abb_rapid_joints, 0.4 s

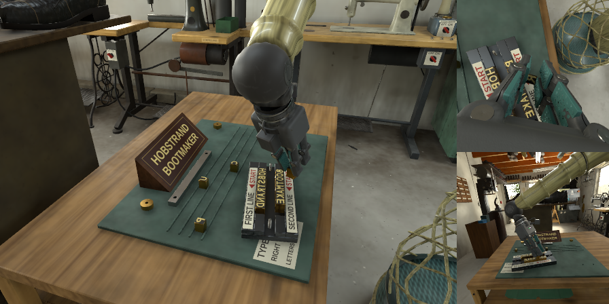R joints 112 -5 60 89 -54 -90 18, 592 176 101, -25 -44 -86, -87 49 1, 17. Torso joints 499. Base. Camera 584 729 432, 22 -84 -50, -97 -25 0
MoveAbsJ [111.5,-5.2,60.3,88.8,-53.9,-89.6,18.1], vmax, fine, tool0;
g_MoveTo 17.0;
Set_torso [499.1];
Set_base [0.0,0.0,0.0];

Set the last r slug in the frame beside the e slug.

MoveAbsJ [110.8,-14.7,62.2,83.8,-67.1,-91.1,-6.6], vmax, fine, tool0;
g_MoveTo 11.3;
